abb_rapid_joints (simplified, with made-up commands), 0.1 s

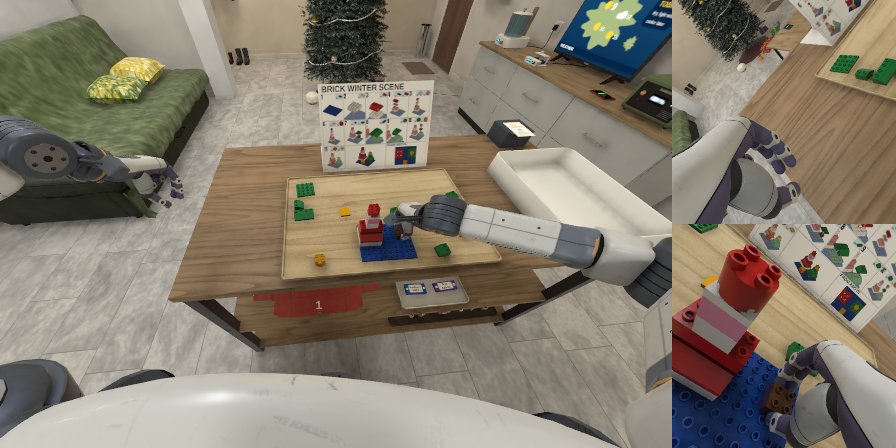R joints 70 48 -91 113 36 -63 68, 539 -152 832, 2 0 -100, 99 17 2, 25, tips 14 26 124, 24 65 125, 6 65 124, -10 42 56, -22 42 51. L joints 62 95 -59 116 84 -55 15, 465 430 992, 1 0 -100, -99 17 -1, 16, tips 15 -31 124, 24 -62 126, 6 -62 125, -10 -40 66, -22 -39 60. Torso joints 660. Base. Head 5 51. Camera 120 8 1366, 63 5 -78, 9 -100 0
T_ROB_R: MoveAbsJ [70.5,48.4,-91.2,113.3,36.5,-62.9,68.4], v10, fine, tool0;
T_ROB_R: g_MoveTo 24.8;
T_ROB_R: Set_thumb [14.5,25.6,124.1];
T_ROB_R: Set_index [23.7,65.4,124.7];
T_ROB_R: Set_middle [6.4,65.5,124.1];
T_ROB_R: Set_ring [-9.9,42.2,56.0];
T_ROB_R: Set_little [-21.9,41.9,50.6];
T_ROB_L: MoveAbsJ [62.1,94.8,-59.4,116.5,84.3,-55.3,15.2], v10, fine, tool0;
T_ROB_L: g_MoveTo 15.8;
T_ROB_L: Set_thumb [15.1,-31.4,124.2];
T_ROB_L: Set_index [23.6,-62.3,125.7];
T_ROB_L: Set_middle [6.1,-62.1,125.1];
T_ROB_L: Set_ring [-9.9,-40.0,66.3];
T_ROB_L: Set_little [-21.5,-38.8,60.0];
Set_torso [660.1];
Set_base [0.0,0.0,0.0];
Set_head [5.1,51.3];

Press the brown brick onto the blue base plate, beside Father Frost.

T_ROB_R: MoveAbsJ [69.8,48.1,-91.6,112.6,36.3,-62.5,68.2], v100, fine, tool0;
T_ROB_R: g_MoveTo 10.1;
T_ROB_R: Set_thumb [20.0,68.4,104.5];
T_ROB_R: Set_index [20.6,46.2,117.6];
T_ROB_R: Set_middle [5.2,45.1,115.3];
T_ROB_R: Set_ring [-10.4,41.7,56.6];
T_ROB_R: Set_little [-21.5,41.9,50.5];
T_ROB_L: MoveAbsJ [62.3,94.2,-59.1,116.0,84.2,-56.0,15.2], v30, fine, tool0;
T_ROB_L: Set_thumb [15.4,-31.7,124.5];
T_ROB_L: Set_index [23.6,-62.2,125.7];
T_ROB_L: Set_middle [6.1,-62.9,125.7];
T_ROB_L: Set_ring [-9.9,-40.0,66.4];
T_ROB_L: Set_little [-21.4,-39.4,59.7];
Set_torso [658.6];
Set_base [-0.1,0.0,0.0];
